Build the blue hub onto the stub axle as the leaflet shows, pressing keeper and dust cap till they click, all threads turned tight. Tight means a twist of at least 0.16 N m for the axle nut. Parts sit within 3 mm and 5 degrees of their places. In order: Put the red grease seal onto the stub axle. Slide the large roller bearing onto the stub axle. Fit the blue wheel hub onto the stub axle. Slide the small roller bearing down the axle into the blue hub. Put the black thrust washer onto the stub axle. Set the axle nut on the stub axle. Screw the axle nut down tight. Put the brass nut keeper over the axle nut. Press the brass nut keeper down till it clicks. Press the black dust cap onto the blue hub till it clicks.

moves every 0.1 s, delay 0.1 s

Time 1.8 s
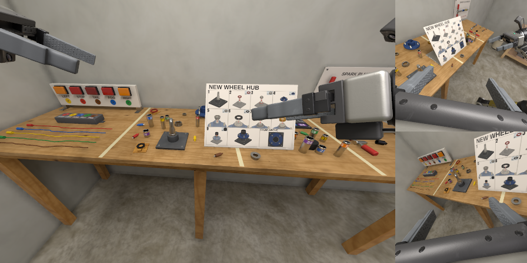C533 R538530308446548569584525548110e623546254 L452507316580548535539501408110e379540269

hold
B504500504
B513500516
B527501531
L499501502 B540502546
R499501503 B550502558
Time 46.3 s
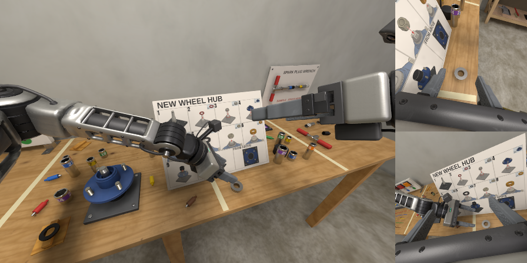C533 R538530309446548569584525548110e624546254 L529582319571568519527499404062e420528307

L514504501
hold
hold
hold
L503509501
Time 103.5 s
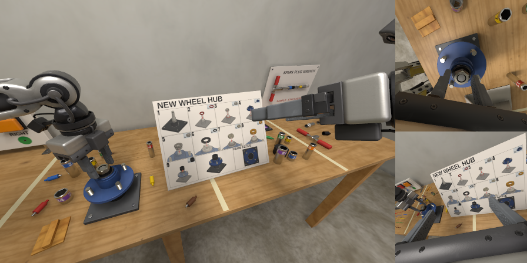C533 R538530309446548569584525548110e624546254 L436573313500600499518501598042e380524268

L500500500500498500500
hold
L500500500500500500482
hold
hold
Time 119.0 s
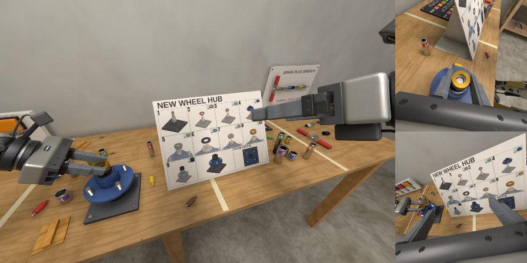C533 R538530309446548569584525548110e624546254 L438571314571561536545500411036e373541227

L500505500500500500500
L500506500
hold
hold
L499502500e500503502
L499499501e500504503
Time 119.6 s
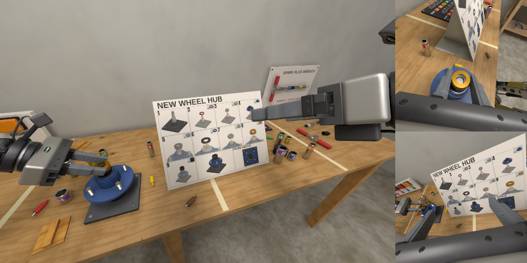C532 R538530309446548569584525548110e624546254 L438571314571560537545501411036e373541227

hold
L500499500
hold
hold
L499499500
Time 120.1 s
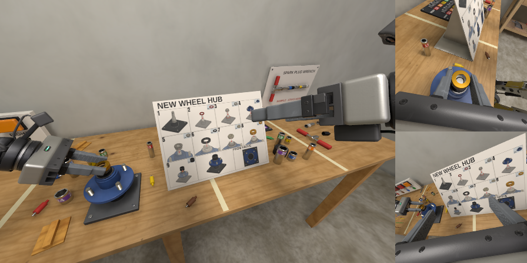C533 R538530309446548569584525548110e624546254 L438570314571561536545500411036e374543227

hold
L499501501
L500503501
L500504500
L500504499
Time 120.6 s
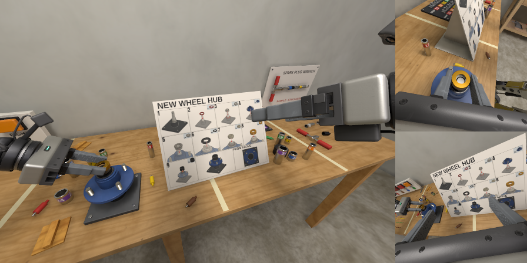C533 R538530309446548569584525548110e624546254 L438571314571561536545500411036e374543227

L500505499
hold
hold
L500502499
L501500499
L501499499
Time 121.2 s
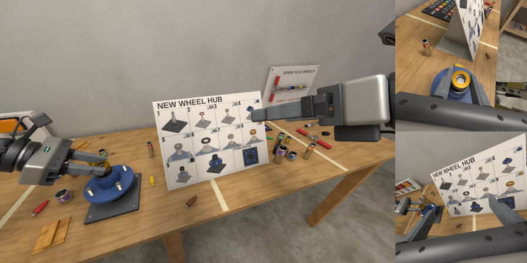C533 R538530309446548569584525548110e624546254 L438571314571560536545500411036e374543227

hold
hold
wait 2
L500500501
hold
L500501500
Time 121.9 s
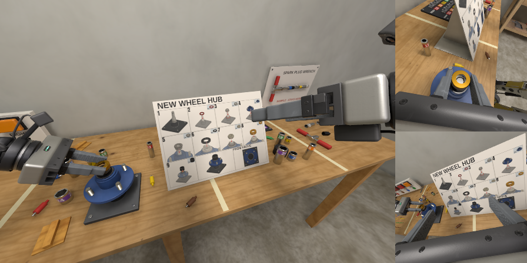C533 R538530309446548569584525548110e624546254 L438570314571561536545500411036e374543227

hold
L500502500
hold
hold
L500501500
hold
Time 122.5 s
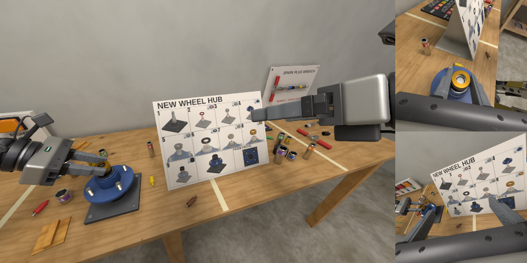C533 R538530309446548569584525548110e624546254 L438571314571561536545500411036e374542227

hold
hold
L500501500
L500503500
hold
hold
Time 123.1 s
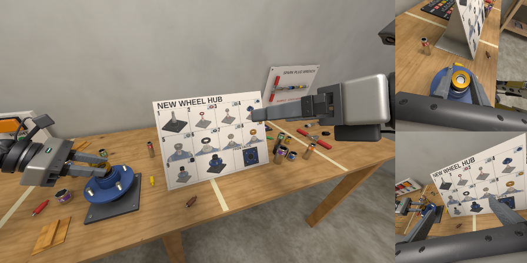C533 R538530309446548569584525548110e624546254 L438572314571561536545500411036e374542227

hold
L500500500500500500522
hold
hold
hold
L500497500
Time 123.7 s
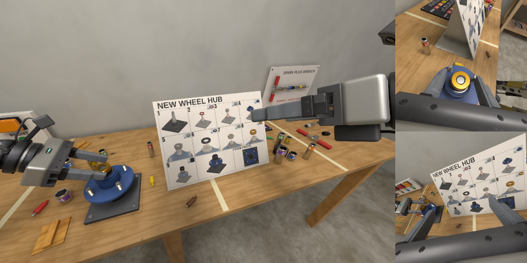C533 R538530309446548569584525548110e624546254 L438572314571561536545500411058e374542227

L499490500
L499486500
L499486500
L499490500
hold
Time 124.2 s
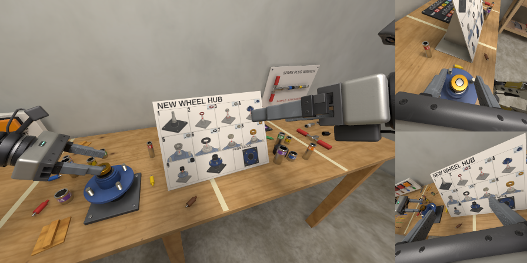C533 R538530309446548569584525548110e624546254 L437567314571561536545500411058e374542227

L500499500
hold
L501500500500501500463
hold
L500500500
hold
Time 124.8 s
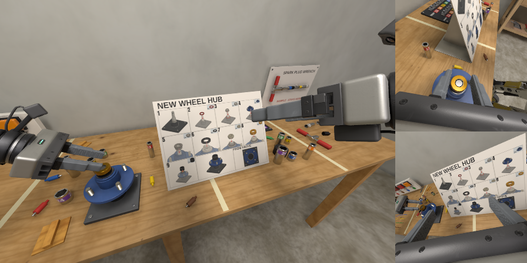C533 R538530309446548569584525548110e624546254 L438566314571561535544500410024e373542228

L500502500
L500507500
L501511500
L501511500
L501510501
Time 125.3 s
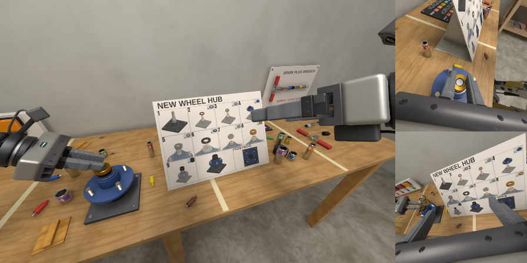C533 R538530309446548569584525548110e624546254 L438568314571561535544500410021e373542227

L501512501
L501514500
L501514500
hold
hold
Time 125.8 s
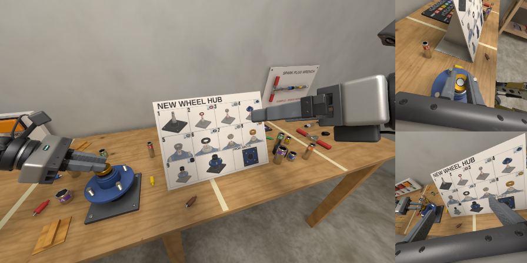C532 R538530309446548569584525548110e624546254 L438570315572559537545501411021e373542227

L501510500
L501507499
L500502499
L500497499
L499492500
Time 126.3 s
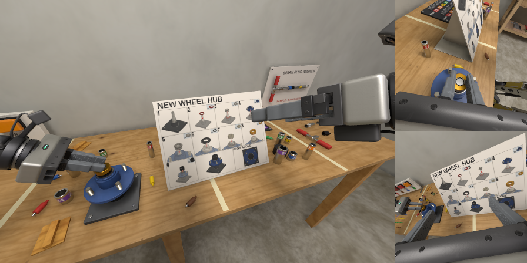C533 R538530309446548569584525548110e624546254 L438569314571560535544500410021e373542227

L499489499500500501537e500502501
L499492500e500503501
L500497500
hold
L500501500
L500506500
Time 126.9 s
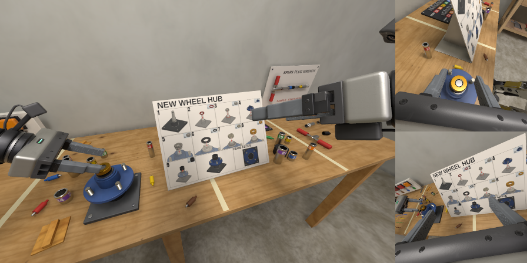C533 R538530309446548569584525548110e624546254 L438565314571561535544500410058e373542227

L500512500
L500513500
L499511500
L499506500
hold
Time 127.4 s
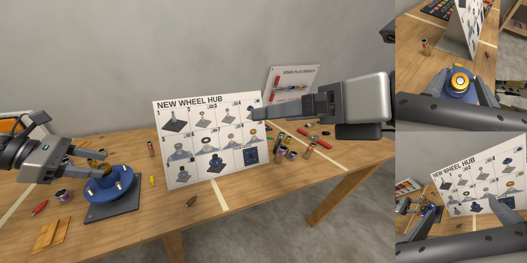C533 R538530309446548569584525548110e624546254 L438570314571561535544500410058e373542227

hold
L501501500500500500460
L500501500500500500460
L500500500500500500460
L500500500500500500490
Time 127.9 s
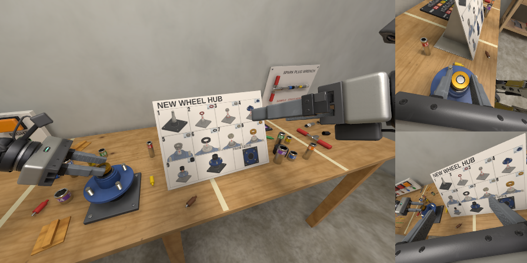C533 R538530309446548569584525548110e624546254 L438571314571561535544500410036e373542227

L500500500500500500490
L500500500500500500490
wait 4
L499498500
L499497500
hold
hold
hold
L500498500500499500522
hold
hold
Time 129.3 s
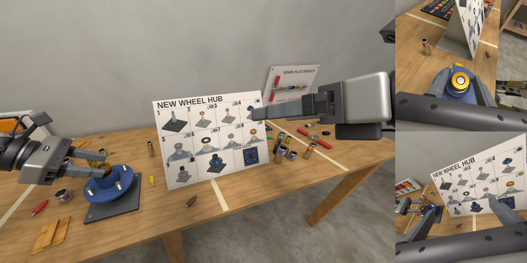C533 R538530309446548569584525548110e624546254 L438570314571561536545500411057e374542227

hold
hold
L500501500
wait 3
L500490500
L500478500
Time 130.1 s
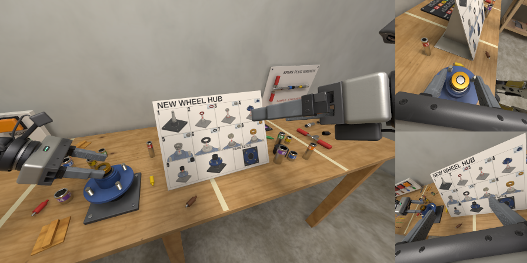C533 R538530309446548569584525548110e624546254 L438570314571561535545500411058e374542227

L500468500
L500463500
L500462500e499502512
L501465500
L500471500
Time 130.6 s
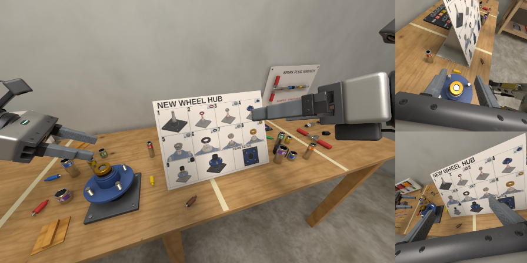C533 R538530309446548569584525548110e624546254 L437552314570562535545500411058e373542230

L500478500
L500488500
hold
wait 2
B500500504
B500500514
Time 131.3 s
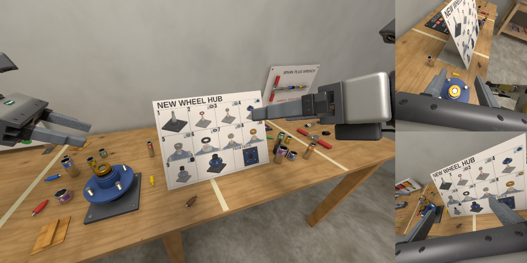C533 R538530309446548569584525548110e624546254 L437545314571561535545500411058e373541234

B500500529
R499500500 B500500543
L499500499 B500500556
R499500500 B500500565
B500500571
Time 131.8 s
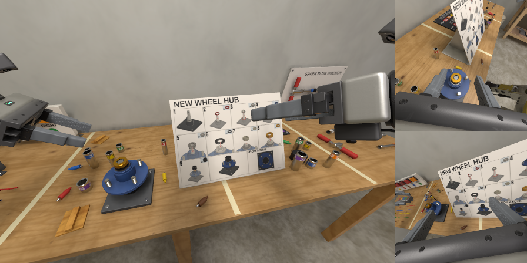C533 R538530309446548569584525548110e623546254 L437545313571561535545500411058e373541234

B500500573
B500500573
R500500500 L500500500 B500500568
B500500560
B500500549
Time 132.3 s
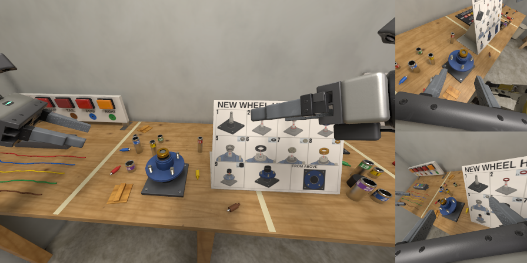C533 R538530309446548569584525548110e623546254 L437545313571561535545500411058e373541233

B500500536
R501500500 B500500521
L501500501
hold
R501500500
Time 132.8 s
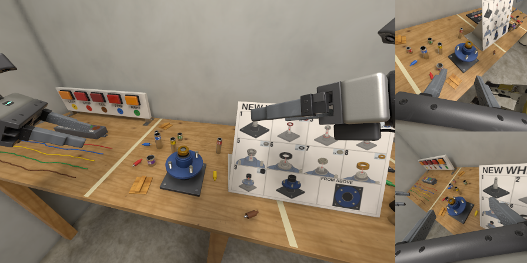C533 R538530309446548569584525548110e624546254 L437545314571561535545500411058e373541234

L500500500
hold
hold
Re502496497
Re506487490
Re508480485
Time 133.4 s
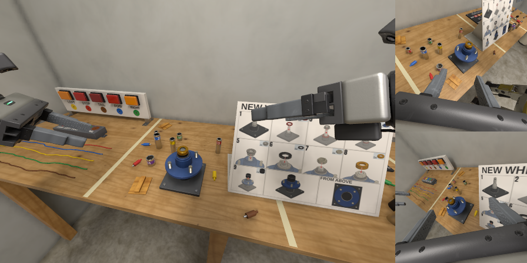C533 R538530309446548569584525548110e624546253 L438545314571561535545500411058e373541234

Re508479484
Re507480485
Re505481486 Le500499501
Re504483487
Re503484488
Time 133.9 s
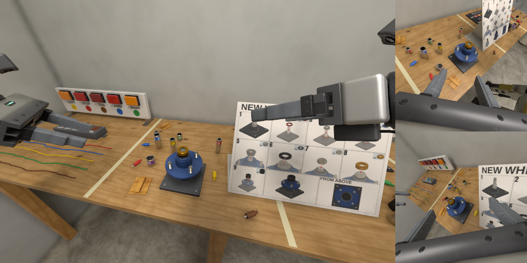C533 R538530309446548569584525548110e628535246 L438545314571561535545500411058e373541234

Re502483488
Re502484488
Re501486490
Re501489492
hold
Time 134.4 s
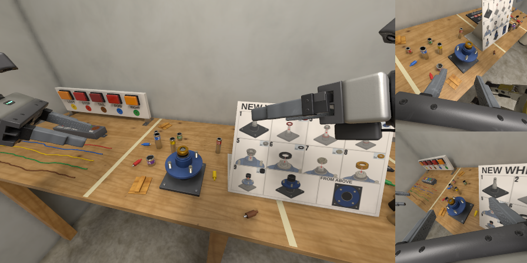C533 R538530309446548569584525548110e629527240 L438545314571561535545500411058e373541234

hold
hold
R513504499498503497462
R528508498495506494500
R543512496492509492500
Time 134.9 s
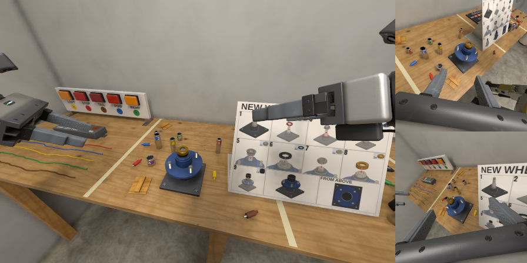C533 R540531308448550569585524546101e629526237 L438545314571561535545500411058e373541234

R552515495490510491500
R556517494489511490500
R557517494488512490500
R558517493487512491500
R558516493486512492500
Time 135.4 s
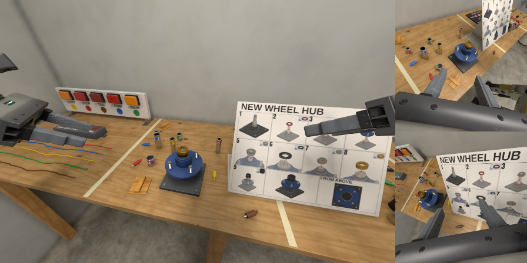C533 R567538306470569566595516526072e631530224 L437545314571561535545500411058e373541234

R558516492486511493500
R557516492486511493500
R557516492485511494500
R557516493485511495500
R556517493485511496500
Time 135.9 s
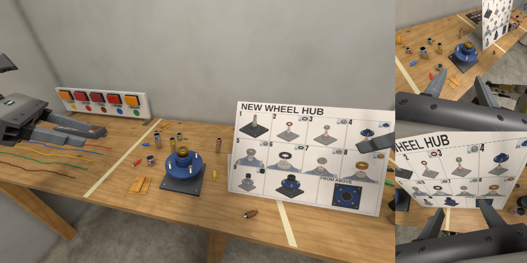C533 R598547301492586550600508503072e631533217 L438545314571561535545500411058e373541234

R555518493485511497500
R554519494486510498500
R552520495486510499500
R549522497487510500500
R546524499488509501500e500497513
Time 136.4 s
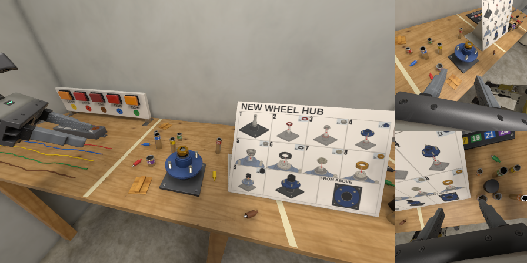C533 R627557298502597525598502483072e631534219 L437545314571561535545500411058e373541234

R543526501489508501500e499496515 Le499501502
R539528503490507501500
R533528506492506501500
R528529507493505501500
R521526508496503501500
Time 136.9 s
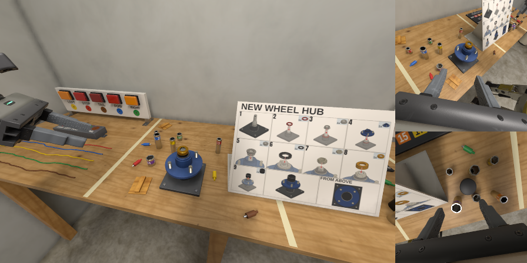C533 R648571298501600505595501469072e631533227 L437545314571561535545500411058e373541234

R515521507497502500500
R508512504
hold
hold
hold
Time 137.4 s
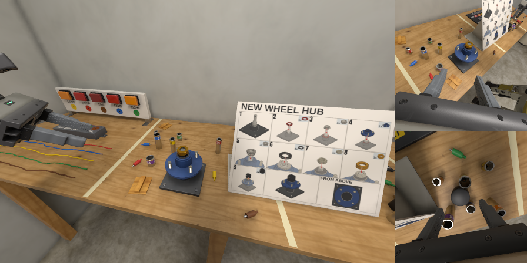C533 R655580300500600500594500465072e631534233 L438545314571561535545500411058e373541234

R499510500
R498520500501500501500
R498526499
R498526499
R498525500
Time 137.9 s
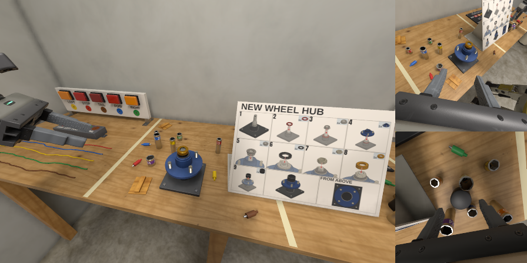C533 R655586300500600501594500465072e631535232 L437545314571561535545500411058e373541234

R499522500
R500519500
R500516500
R500509500
hold
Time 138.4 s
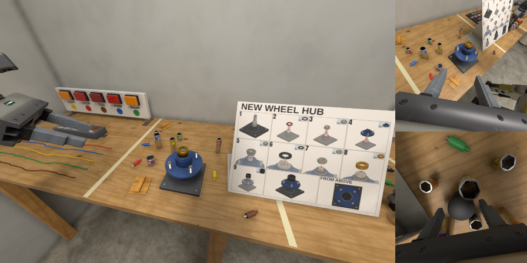C533 R654598300500600501594501465072e631538232 L438545314571561535545500411058e373541234

R500500500
hold
R500501500
R500505500
R500508500
R500506500
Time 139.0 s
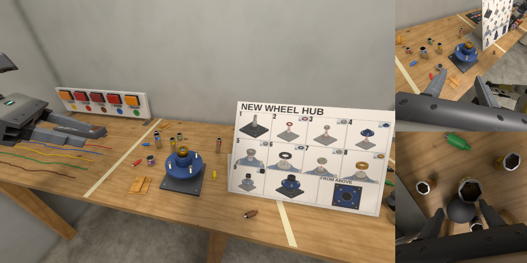C533 R654600300500600501594501465072e631538232 L438545314571561535545500411058e373541234

hold
hold
R500500500500500500460
R500501500500500500460
R500500500500500500460
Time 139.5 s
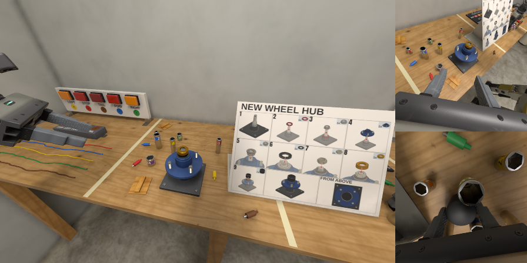C533 R654601300500600501594501465054e631538232 L438545314571561535545500411058e373541234

R500500500500500500490
R500500500500500500490
R500500500500500500490
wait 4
R500490500
R500480500500500499500
R500473500
R500471500
